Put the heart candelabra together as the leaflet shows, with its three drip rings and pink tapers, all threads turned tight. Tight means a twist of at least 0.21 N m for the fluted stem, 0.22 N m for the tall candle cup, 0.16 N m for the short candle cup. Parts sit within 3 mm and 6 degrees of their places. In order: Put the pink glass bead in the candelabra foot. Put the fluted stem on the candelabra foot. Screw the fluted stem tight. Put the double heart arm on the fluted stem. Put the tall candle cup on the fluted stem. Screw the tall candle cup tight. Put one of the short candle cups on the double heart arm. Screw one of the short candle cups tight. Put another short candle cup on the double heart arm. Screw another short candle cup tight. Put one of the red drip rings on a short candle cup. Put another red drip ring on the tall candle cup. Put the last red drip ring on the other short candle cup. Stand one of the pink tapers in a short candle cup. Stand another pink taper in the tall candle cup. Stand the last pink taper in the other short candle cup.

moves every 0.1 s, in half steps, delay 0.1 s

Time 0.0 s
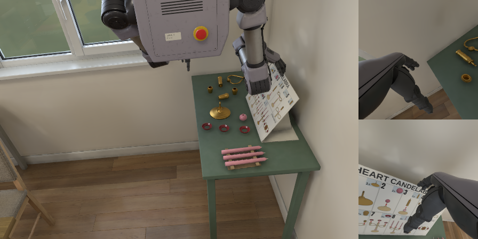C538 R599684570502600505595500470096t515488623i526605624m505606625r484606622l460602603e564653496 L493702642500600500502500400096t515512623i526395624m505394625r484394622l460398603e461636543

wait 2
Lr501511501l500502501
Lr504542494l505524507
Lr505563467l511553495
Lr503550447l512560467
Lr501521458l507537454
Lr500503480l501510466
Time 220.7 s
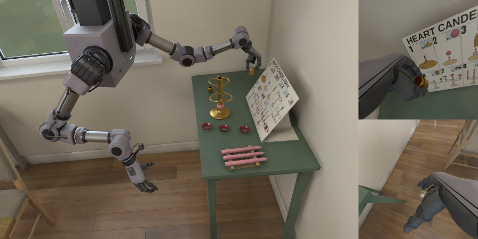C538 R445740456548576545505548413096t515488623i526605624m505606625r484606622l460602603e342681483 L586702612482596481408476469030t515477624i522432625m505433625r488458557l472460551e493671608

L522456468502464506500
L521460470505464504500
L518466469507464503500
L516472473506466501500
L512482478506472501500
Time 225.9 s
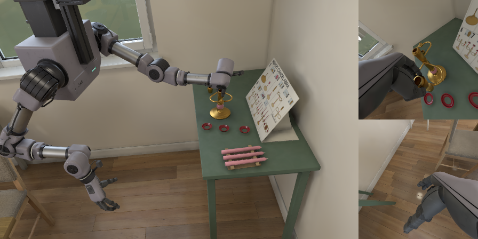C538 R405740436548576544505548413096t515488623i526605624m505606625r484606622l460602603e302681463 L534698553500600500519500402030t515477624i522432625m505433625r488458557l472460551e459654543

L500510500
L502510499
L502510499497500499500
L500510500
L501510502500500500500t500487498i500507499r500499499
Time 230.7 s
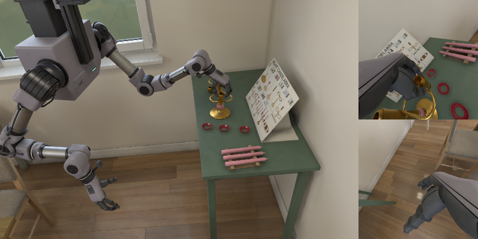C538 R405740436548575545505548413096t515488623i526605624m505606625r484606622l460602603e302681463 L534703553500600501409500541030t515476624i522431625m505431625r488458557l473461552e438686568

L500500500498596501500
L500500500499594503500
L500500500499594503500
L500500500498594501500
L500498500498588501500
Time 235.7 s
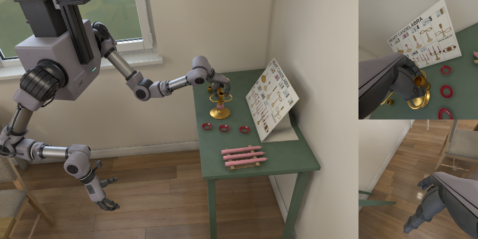C538 R405740436548575545505548413096t515488623i526605624m505606625r484606622l460602603e302681463 L534703553500600500404500471030t515476624i522432626m505432625r489460559l473462554e436685553

L500500500500596500500
L500500500498594501500
L500500500498594501500r500499498l500499498
L500500500498594501500
L500500500498594501500
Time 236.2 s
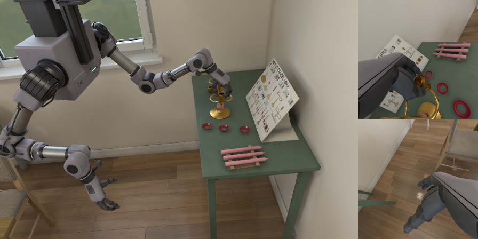C538 R405740436548575545505548413096t515488623i526605624m505606625r484606622l460602603e302681463 L534703553500600501417500556030t515476624i522432626m505432625r488458557l472461552e440685571

L500500500498596501500
L500500500498594501500
L500500500499594503500
L500500500500590500500
L500500500500582500500
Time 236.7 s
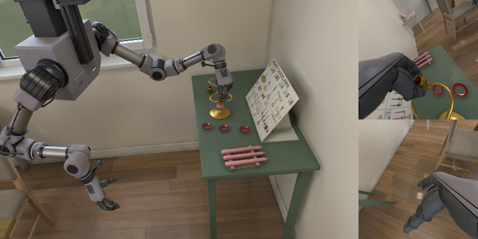C538 R405740436548575544505548413096t515488623i526605624m505606625r484606622l460602603e302681463 L534703553500600500490500600030t515476624i522432626m505432625r488458556l472460550e456669577

L500500500500558500500
L500498500501528502500
hold
hold
hold
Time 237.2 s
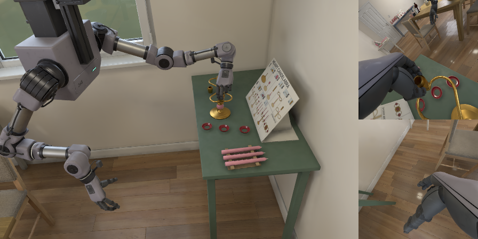C538 R405740436548576544505548413096t515488623i526605624m505606625r484606622l460602603e302681463 L534703553500600499533501595030t515476624i522432626m505432624r488458556l472460550e466653572

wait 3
L501498502
hold
hold
L500498500500498500500t501491499i500506499m500502500
L500498500500496500500t500498500i500502500m500501500
L500498500500488500500t500501500i500499500m500499500
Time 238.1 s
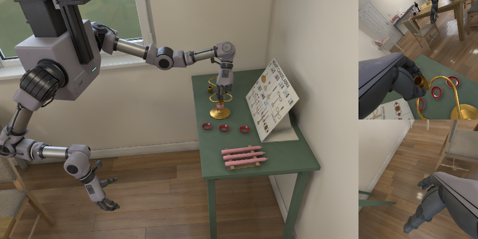C538 R405740436548576544505548413096t515488623i526605624m505606625r484606622l460602603e302681463 L534703553500600500531500595030t515477624i522431626m505432625r488458556l472460550e466653572

L501500502500476500500
L501502502502446499500i500499500
L500502500500418500500t500501500i500499500m500499500
L497502499500406500500t500503500i500497500m500496500
L498502501500402500500t500505500i501494499m500495500r500501503l500501503
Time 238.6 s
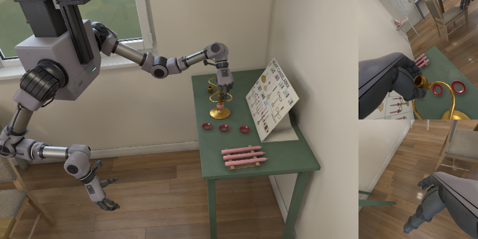C538 R405740436548576545505548413096t515488623i526605624m505606625r484606622l460602603e302681463 L534703553500600500485500599034t515479624i523429626m505430625r488458556l472460550e457668576

L500500500499398498500t500503500i500496499m500496500r500502506l501502505
L499500498499398498500t500501500r500502508l501502506
L499502498500400500500l500501505
L502502499500398500500i500501500r500500504l500500504
L502502499502400499500
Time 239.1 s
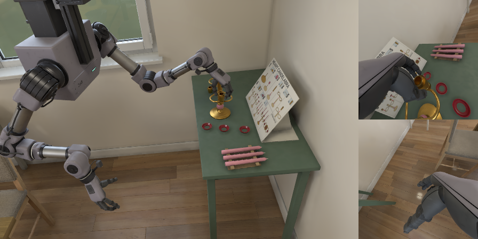C538 R405740436548576544505548413096t515488623i526605624m505606625r484606622l460602603e302681463 L534703553499600499412500547042t515482624i523424625m505425625r489460564l473462557e440685572

L500500500502398499500r500500502
L499502498503398501500
L502500499503398501500
L502500499503398501500
L501500497503398501500
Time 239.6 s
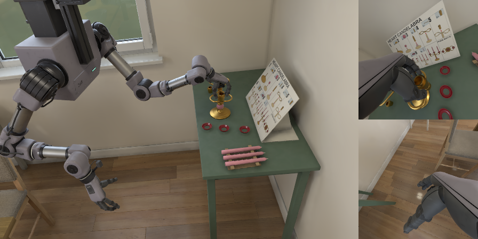C538 R405740436548576544505548413096t515488623i526605624m505606625r484606622l460602603e302681463 L534703553501600498410500456042t515482624i523425625m505425625r489460566l473462559e436685553

L501502497502400503500
L501500497502400503500
L502498499502398503500
L500498500503402501500
L499498503503436501500
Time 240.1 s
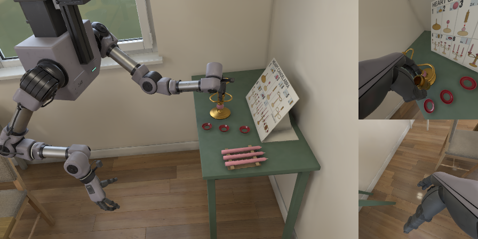C538 R405740436548576544505548413096t515488623i526605624m505606625r484606622l460602603e302681463 L534703552501600499482499402042t515482624i523425625m505425625r489460566l473462559e448670544

L499498503501476502500
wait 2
L499500498
hold
Lt500497500i500503500m500503500
L500502500501502502500t500495500i500505500m500504500
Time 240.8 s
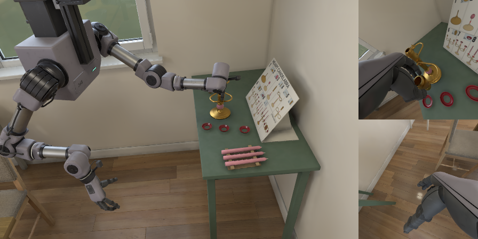C538 R405740436548576544505548413096t515488623i526605624m505606625r484606622l460602603e302681463 L534703553500600500502500400042t515482624i523425625m505425625r489460566l473462559e454662543

L500502500501506502500t500495500i500505500m500504500
L502502499500508500500t500495500i500505500m500504500
L500502500500510500500t500501500i500505500m500504500
L500500500500516500500i500501500m500504500
L500500500500524500500t501496499i500502499m500501500
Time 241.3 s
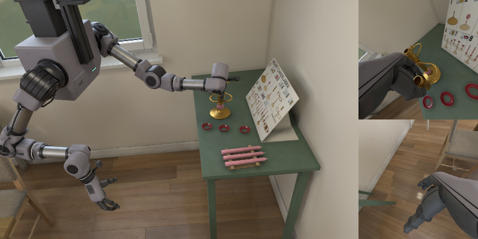C538 R405740436548576544505548413096t515488623i526605624m505606625r484606622l460602603e302681463 L534703553500600500496500400032t515478625i522431626m505431625r489460566l473462559e453663543

L499500498500538500500t501490498i500504499m500502499r500500498l500500499
L501500497500556500500t501486497i499507498m500504498r500500497l500500497
L500500500497576499500t500489498r500500497
L500500500497588499500i499508498m500505498r500500497l500500498
L500500500500594500500r500500497l500500498
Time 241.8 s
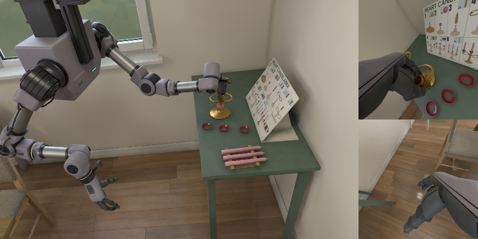C538 R405740436548576545505548413096t515488623i526605624m505606625r484606622l460602603e302681463 L534703553499600499454499411030t515476624i522430625m505432625r489460563l473462557e444674545

L500500500502596499500r500500497l500500498
L500500500499596498500r500500497l500500498
L500500500499596498500
L500500500500596500500t501489498m500504499r500499497l500499498
L500500500500596500500
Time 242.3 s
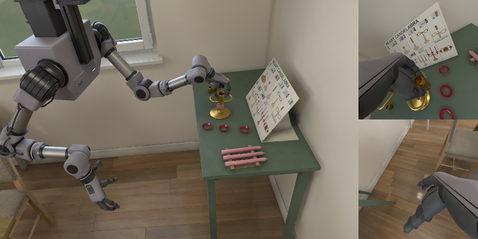C538 R405740436548575545505548413096t515488623i526605624m505606625r484606622l460602603e302681463 L534703553500600500402500478030t515476624i522431625m505432625r489460559l473462554e435686555

L500500500498596501500
L500500500498594501500r500499499l500499498
L500500500498596501500
L500500500498594501500
L500500500498596501500r500499499
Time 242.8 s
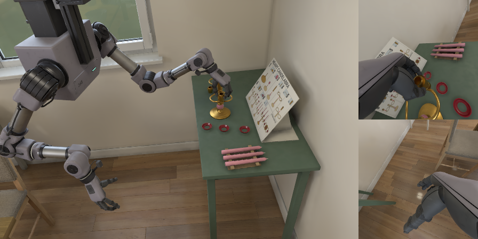C538 R405740436548575545505548413096t515488623i526605624m505606625r484606622l460602603e302681463 L534703553500600501421500562030t515476624i522431625m505432625r488458556l472460551e441684573

L500500500498594504500
L501500502498594504500
L501500502498590501500
L500498500500580500500
L500498500500574500500
